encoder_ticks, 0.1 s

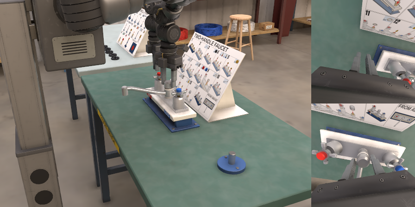R joints 98 -14 -121 91 -57 7 -10, 433 61 995, 0 0 -100, 42 -91 0, 43. L joints 95 40 -121 109 -63 -6 -23, 471 301 982, 0 0 -100, 1 -100 0, 15. Torso joints 884. Base. Camera -68 -1150 1505, 31 85 -42, 94 -35 -2
3158,1888,674,3081,1397,2128,1931,43,3124,2507,675,3291,1336,1983,1788,15,884,0,0,2048

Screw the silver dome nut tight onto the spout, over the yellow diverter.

3160,1888,668,3084,1405,2126,1588,43,3122,2506,674,3290,1337,1983,1787,15,885,0,0,2048
